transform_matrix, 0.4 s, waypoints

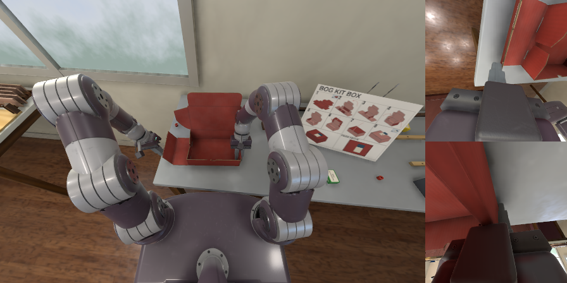R 357 -132 27, -39 0 -92, -1 -100 0, 12. L 362 253 74, -2 -32 -95, -2 -95 32, 0. Base. Head 0 57. Camera 9 1 714, 55 0 -84, 0 -100 0
right matrix: 0.920 -0.014 -0.392 0.357 -0.014 -1.000 0.003 -0.132 -0.392 0.002 -0.920 0.027; gripper: 0.012
left matrix: 1.000 -0.016 -0.017 0.362 -0.021 -0.947 -0.320 0.253 -0.011 0.320 -0.947 0.074; gripper: 0.000
base: 0.000 0.000 0.000
head: 0.001 0.995

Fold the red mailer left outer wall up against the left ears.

right matrix: 0.906 -0.008 -0.423 0.353 -0.008 -1.000 0.003 -0.131 -0.423 0.001 -0.906 0.017; gripper: 0.007
left matrix: 0.999 -0.020 -0.027 0.362 -0.030 -0.893 -0.449 0.219 -0.015 0.450 -0.893 0.052
base: 0.000 0.000 0.001
